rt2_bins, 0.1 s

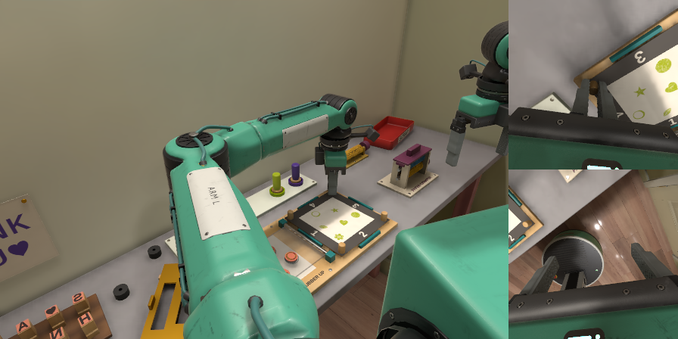R 465 -275 177, 0 0 -100, 0 -100 0, 110. L 645 -51 33, 0 0 -100, -93 36 0, 13. Camera 2 282 518, 84 -17 -51, -24 -97 -7

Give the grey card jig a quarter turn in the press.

0 128 128 128 128 128 128 0 128 128 128 128 128 128 196
